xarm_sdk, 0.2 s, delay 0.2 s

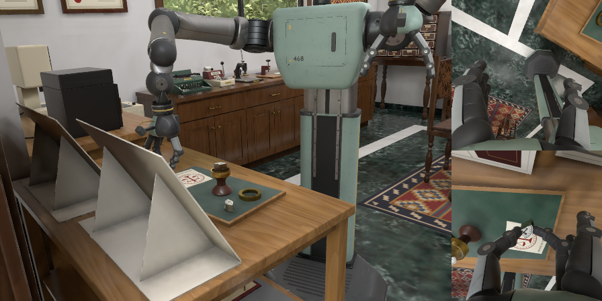R 575 -314 87, 0 0 -100, -15 -99 0, 15, tips 0 -16 145, 23 87 141, 0 16 146, -23 80 145. L 403 269 332, 0 0 -100, 0 -100 0, 126, tips 0 76 145, 23 -74 147, 0 -74 147, -23 -74 147. Base. Camera 1417 333 447, -84 -45 -30, -46 89 -6
right.set_servo_cartesian([574.9, -314.5, 87.1, 179.9, -0.2, -8.7])
right.set_gripper_position(98)
right.move_thumb(0.0, -16.4, 144.6)
right.move_index(23.0, 86.7, 141.2)
right.move_middle(0.0, 15.9, 146.1)
right.move_ring(-23.0, 79.5, 144.7)
left.set_servo_cartesian([403.2, 268.6, 331.7, -180.0, 0.1, 0.0])
left.set_gripper_position(850)
left.move_thumb(0.0, 75.7, 144.9)
left.move_index(23.0, -74.1, 146.5)
left.move_middle(0.0, -74.1, 146.5)
left.move_ring(-23.0, -74.1, 146.5)
base.move(0.0, 0.0, 0.0)

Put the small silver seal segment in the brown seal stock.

right.set_servo_cartesian([568.6, -212.7, 141.2, 179.9, -0.3, -57.8])
right.set_gripper_position(3)
right.move_thumb(0.0, -10.8, 142.7)
right.move_index(23.0, 80.3, 144.6)
right.move_middle(0.0, 7.3, 143.1)
right.move_ring(-23.0, 78.3, 145.3)
left.set_servo_cartesian([403.7, 269.7, 331.2, -180.0, 0.2, 0.0])
base.move(0.0, 0.1, 0.0)
